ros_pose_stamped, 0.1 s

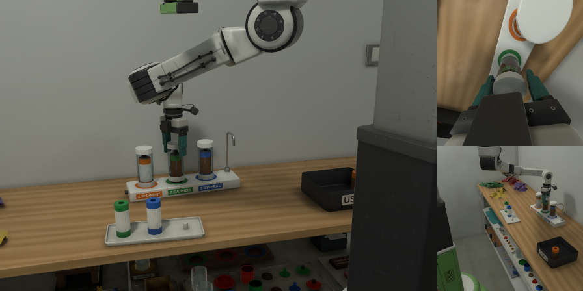R 881 32 154, 0 0 -100, 94 35 0, 68. Base. Camera -515 594 613, 85 -45 -28, -47 -88 -2
pose: {position: {x: 0.8812, y: 0.0316, z: 0.1542}, orientation: {x: -0.572, y: -0.821, z: -0.001, w: 0.001}}
gripper: {position: 0.0680}
base: {forward: 0.0000, left: 0.0000, turn_left: 0.000}

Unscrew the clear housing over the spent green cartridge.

pose: {position: {x: 0.8809, y: 0.0313, z: 0.1540}, orientation: {x: -0.573, y: -0.819, z: -0.001, w: 0.002}}
gripper: {position: 0.0691}
base: {forward: 0.0000, left: -0.0001, turn_left: 0.000}
